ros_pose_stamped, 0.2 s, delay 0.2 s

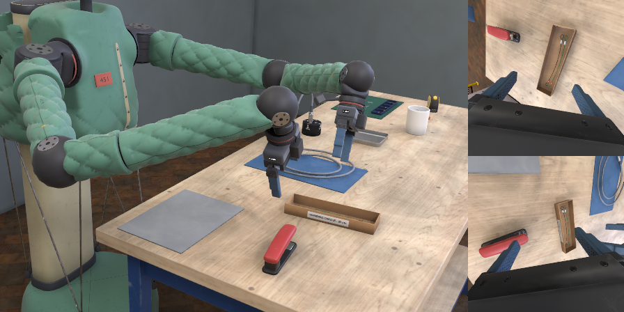R 921 -299 174, -3 43 -90, -6 90 43, 110. L 986 -88 164, 4 -44 -90, -8 90 -44, 110. Camera 1392 -1455 720, -43 82 -38, 88 48 4
right_pose: {position: {x: 0.9206, y: -0.2989, z: 0.1743}, orientation: {x: 0.032, y: -0.975, z: -0.220, w: 0.009}}
right_gripper: {position: 0.1100}
left_pose: {position: {x: 0.9857, y: -0.0884, z: 0.1643}, orientation: {x: -0.044, y: 0.974, z: -0.224, w: 0.010}}
left_gripper: {position: 0.1100}

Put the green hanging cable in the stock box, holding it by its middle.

finished: true
